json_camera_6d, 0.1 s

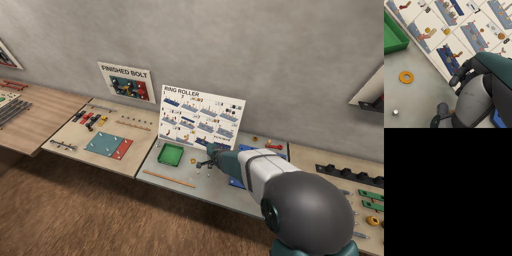R 78 150 808, -10 63 77, -1 -78 63, 21, tips 17 22 106, 17 72 107, 6 44 74. Base. Head 66 49. Camera 773, 0 -66 -76
{"arm": {"position": [0.078, 0.150, 0.808], "rotation": [-0.995, -0.057, -0.083, -0.008, -0.776, 0.630], "gripper": 0.021, "thumb": [0.017, 0.022, 0.106], "index": [0.017, 0.072, 0.107], "middle": [0.006, 0.044, 0.074]}, "base": [0.000, 0.000, 0.000], "head": [1.150, 0.856]}

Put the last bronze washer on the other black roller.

{"arm": {"position": [0.031, 0.147, 0.830], "rotation": [-0.992, -0.003, -0.129, -0.077, -0.785, 0.615], "gripper": 0.021, "thumb": [0.016, 0.022, 0.106], "index": [0.016, 0.072, 0.107], "middle": [0.006, 0.043, 0.073]}, "base": [0.000, 0.000, 0.000], "head": [1.148, 0.856]}
